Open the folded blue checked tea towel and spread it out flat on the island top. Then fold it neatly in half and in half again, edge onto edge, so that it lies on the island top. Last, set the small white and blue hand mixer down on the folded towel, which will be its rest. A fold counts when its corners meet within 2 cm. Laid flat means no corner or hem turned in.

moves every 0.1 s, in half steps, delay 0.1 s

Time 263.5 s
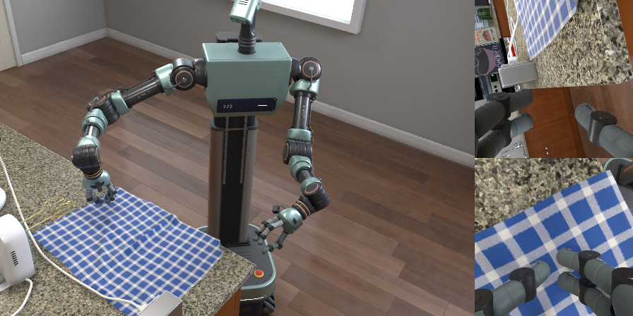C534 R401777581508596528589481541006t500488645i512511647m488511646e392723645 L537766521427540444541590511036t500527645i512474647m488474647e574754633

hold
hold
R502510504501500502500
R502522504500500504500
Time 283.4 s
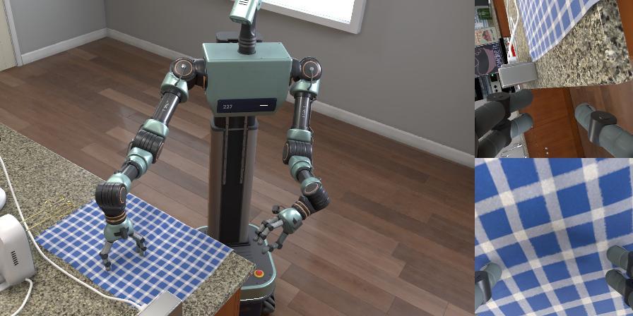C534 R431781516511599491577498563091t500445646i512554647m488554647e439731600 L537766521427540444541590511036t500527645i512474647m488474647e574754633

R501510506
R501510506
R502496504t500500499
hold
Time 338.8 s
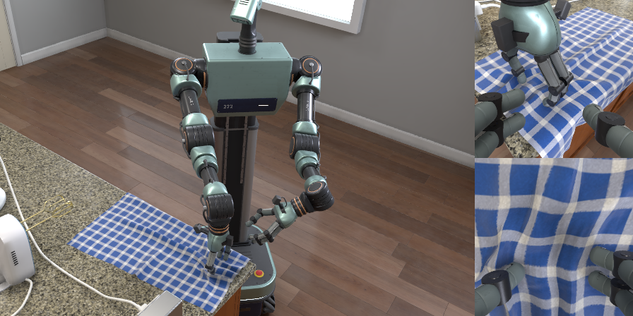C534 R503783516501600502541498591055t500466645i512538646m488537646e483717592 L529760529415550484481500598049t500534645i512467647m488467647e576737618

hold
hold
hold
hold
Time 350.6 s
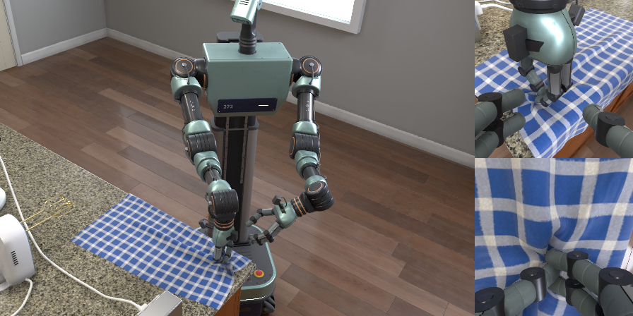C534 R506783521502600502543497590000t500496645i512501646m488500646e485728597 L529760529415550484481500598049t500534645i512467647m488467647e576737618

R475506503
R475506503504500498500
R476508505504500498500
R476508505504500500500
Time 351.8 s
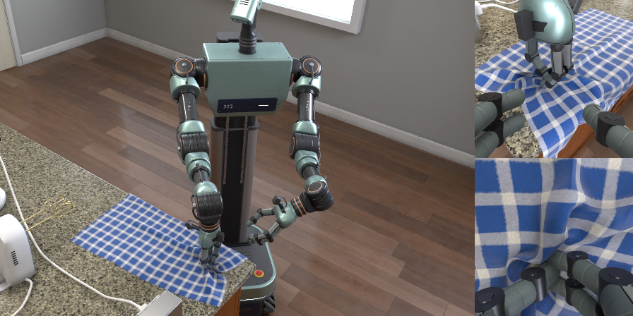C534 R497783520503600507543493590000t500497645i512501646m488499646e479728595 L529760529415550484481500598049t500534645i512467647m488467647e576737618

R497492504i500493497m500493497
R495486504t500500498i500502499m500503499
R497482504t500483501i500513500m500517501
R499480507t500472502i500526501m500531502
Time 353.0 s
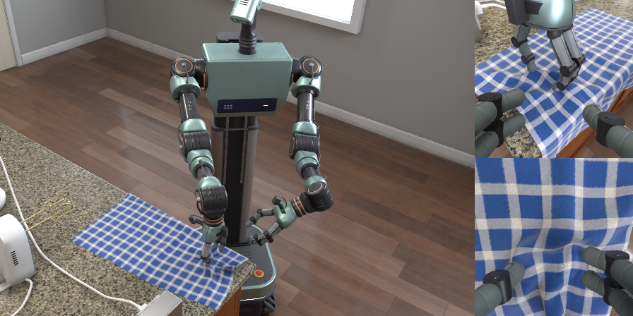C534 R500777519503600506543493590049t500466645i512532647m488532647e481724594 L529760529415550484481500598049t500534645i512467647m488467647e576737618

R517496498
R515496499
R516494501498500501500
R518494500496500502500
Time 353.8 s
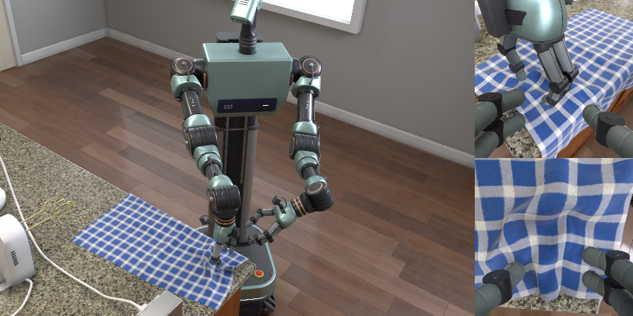C534 R507776517501600503543497590050t500466645i512533647m488532647e486719593 L529760529415550484481500598049t500534645i512467647m488467647e576737618

hold
hold
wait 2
R499498507
hold
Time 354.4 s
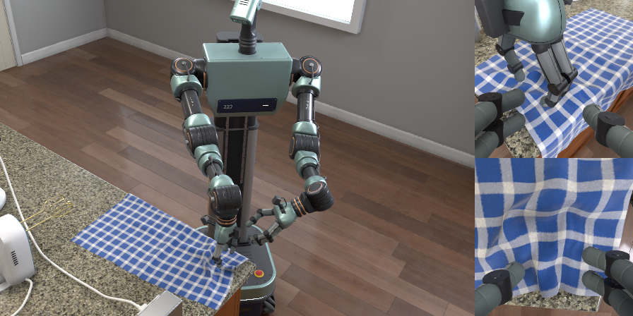C534 R508776517501600503543497590050t500466645i512533647m488532647e486718593 L529760529415550484481500598049t500534645i512467647m488467647e576737618

hold
hold
R517502507498502501500
R533508508497504499500
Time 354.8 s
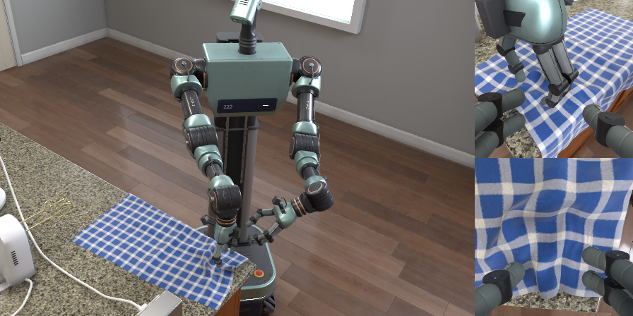C534 R508776517501600503543497590050t500466645i512533647m488532647e486719593 L529760529415550484481500598049t500534645i512467647m488467647e576737618

R531520509
R515526508498502501500
R503518505
hold
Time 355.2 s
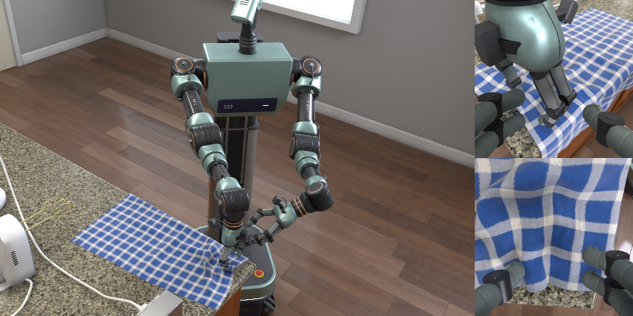C534 R513780518501600502545498589050t500466645i512533647m488532647e489717593 L529760529415550484481500598049t500534645i512467647m488467647e576737618

hold
hold
hold
hold
R499500507
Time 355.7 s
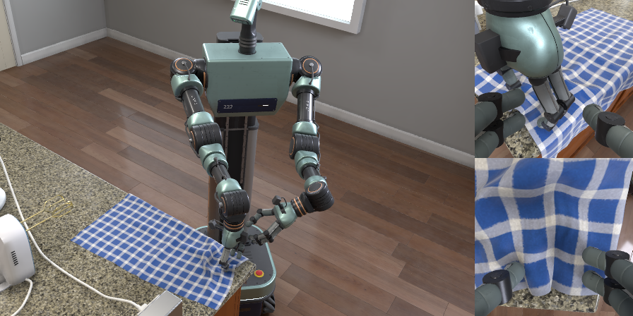C534 R513781518501600502545498589050t500466645i512533647m488532647e489716593 L529760529415550484481500598049t500534645i512467647m488467647e576737618

R497504508
R499508507
R499508507
R499506507
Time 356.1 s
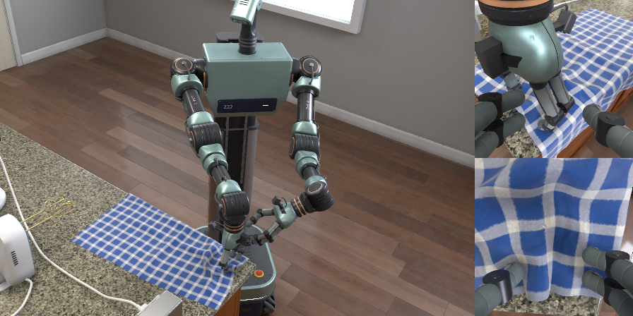C534 R513783518500600502545498589049t500466645i512533647m488532647e489716593 L529760529415550484481500598049t500534645i512467647m488467647e576737618

R499496507
Rm500501500
R498498505
hold
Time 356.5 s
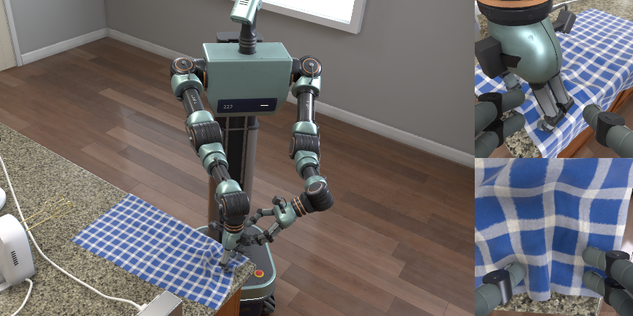C534 R514783518501600502545498589050t500466645i512533647m488533647e489715593 L529760529415550484481500598049t500534645i512467647m488467647e576737618

hold
hold
hold
R497498508
R498500510
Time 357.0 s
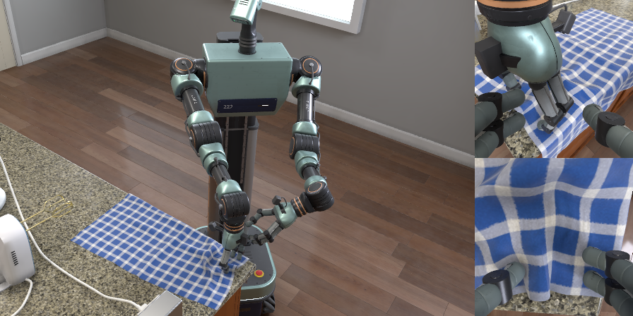C534 R514783518501600502545498589050t500466645i512533647m488533647e489714593 L529760529415550484481500598049t500534645i512467647m488467647e576737618

R498504510
R497506508
Rt500500501
hold
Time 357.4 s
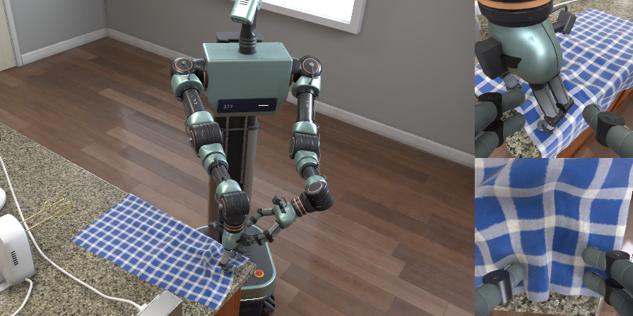C534 R514783518501600501545499589050t500466645i512533647m488533646e489715593 L529760529415550484481500598049t500534645i512467647m488467647e576737618

Ri500501500
hold
R498506510
hold
Rt500499500
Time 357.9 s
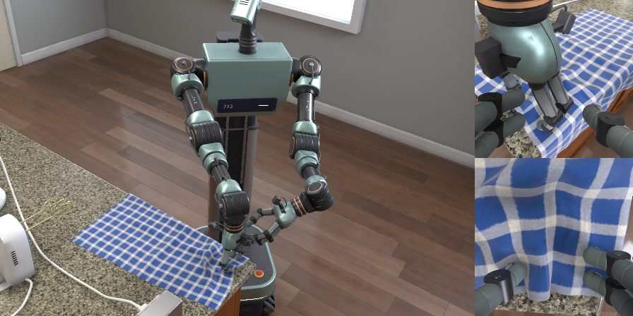C534 R513783518500600501545499589050t500467646i512533647m488533646e489715593 L529760529415550484481500598049t500534645i512467647m488467647e576737618

Rt500504500i500497500m500497500
Rt500505500i500495500m500495500
hold
Rt500505500i500495500m500495500
Rt500505500i500495500m500495500
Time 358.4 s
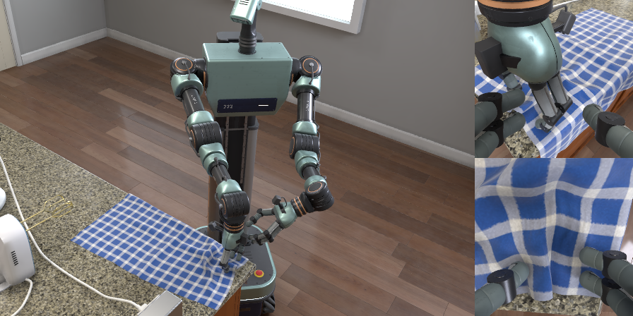C534 R513783518500600501545499589043t500470646i512530647m488530646e489715593 L529760529415550484481500598049t500534645i512467647m488467647e576737618

Rt500505500i500495500m500495500
Rt500505500i500495500m500495500
Rt500505500i500495500m500496500
Rt500505500i500495500m500496500
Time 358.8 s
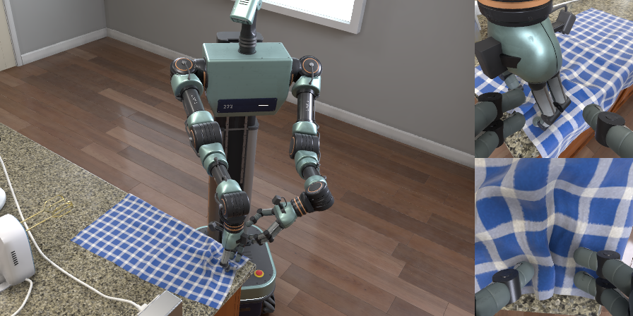C534 R513783517500600501545499589033t500475646i512524647m488524646e489715593 L529760529415550484481500598049t500534645i512467647m488467647e576737618

Rt500505500i500495500m500496500
Rt500505500i500495500m500496500
Rt500505500i500495500m500496500
Rt500504500i500495500m500496500
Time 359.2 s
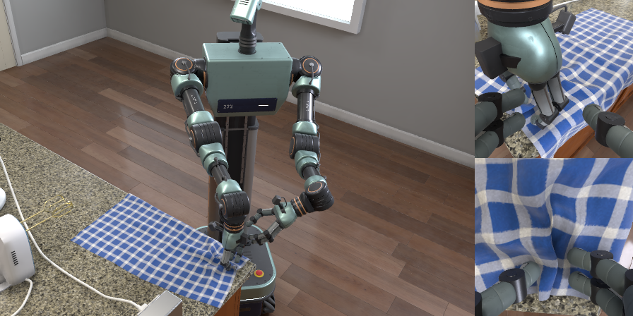C534 R513783518500600501545499589022t500480645i512519647m488520646e489715593 L529760529415550484481500598049t500534645i512467647m488467647e576737618

Rt500504500i500495500m500496500
Rt500504500i500495500m500496500
Rt500504500i500495500m500496500
Rt500504500i500495500m500496500
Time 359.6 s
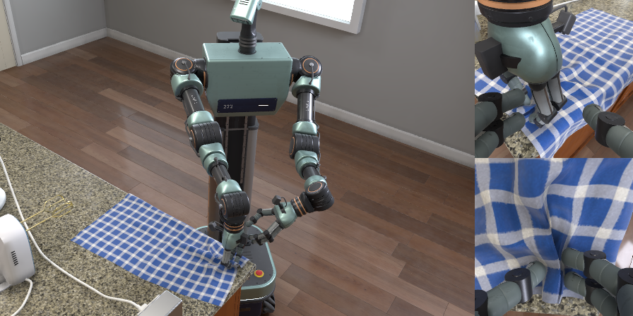C534 R514783518500600501545499589012t500485645i512514646m488515646e489715593 L529760529415550484481500598049t500534645i512467647m488467647e576737618

R497504508i500495500m500496500
Rt500504500i500495500m500496500
R497506508i500495500m500496500
Rt500499500i500495500m500496500
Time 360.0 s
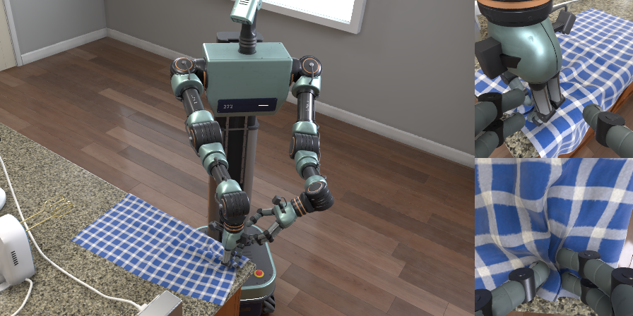C534 R514783518501600501545499589006t500488645i512510647m488512646e489715593 L529760529415550484481500598049t500534645i512467647m488467647e576737618

Ri500494500m500495500
Ri500494500m500495500
R497506508i500494500m500495500
Ri500494500m500494500
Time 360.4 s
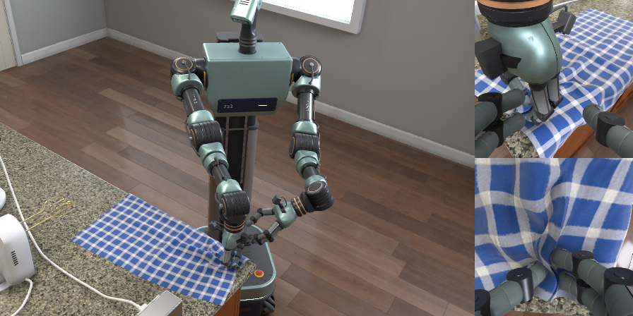C534 R514783518501600501545499589005t500485646i512505647m488509647e489715593 L529760529415550484481500598049t500534645i512467647m488467647e576737618

R496506506t500501500m500494500
Rm500496499
R496506506t500506498i500496498m500496498
Rt500511496i500493496m500493496
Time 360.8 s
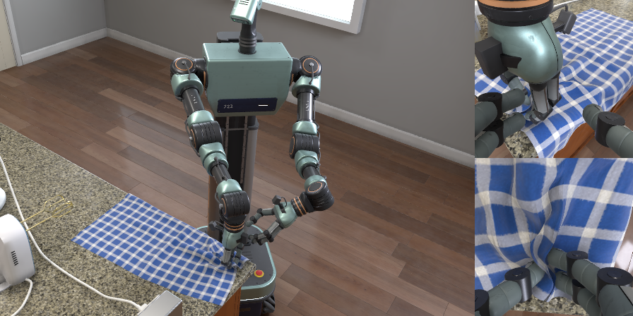C534 R514783518501600501545499589003t500484646i512502648m488506647e489715593 L529760529415550484481500598049t500534645i512467647m488467647e576737618

Rt500514495i500491495m500490496
R497504508
hold
hold
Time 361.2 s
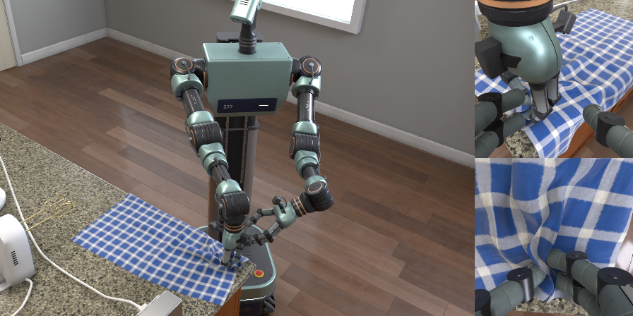C534 R514783518501600501545499589000t500486645i512501647m488506647e489715593 L529760529415550484481500598049t500534645i512467647m488467647e576737618

Rm500491496
hold
hold
hold
